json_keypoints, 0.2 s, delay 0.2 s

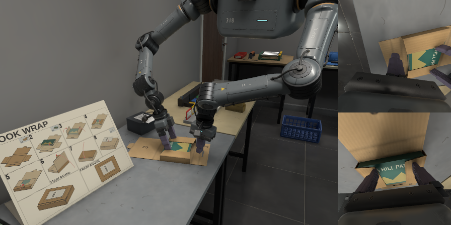R 327 -203 843, -15 28 -95, -88 -48 0, 94. L 313 -49 856, -3 -16 -99, 13 -98 15, 0. Base. Camera 1036 458 1392, -67 -63 -38, -68 74 -2
{"right": {"points": [345.3, -236.3, 957.2, 376.9, -176.1, 843.1, 276.9, -230.3, 843.5]}, "left": {"points": [316.4, -30.0, 974.5, 314.7, -58.9, 857.6, 312.1, -39.3, 854.5]}, "base": [0.0, 0.0, 0.000]}

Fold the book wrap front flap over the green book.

{"right": {"points": [343.5, -236.1, 948.4, 375.5, -175.9, 834.4, 275.2, -230.2, 834.6]}, "left": {"points": [299.9, -7.6, 949.7, 294.9, -25.1, 830.7, 286.2, -6.8, 830.1]}}
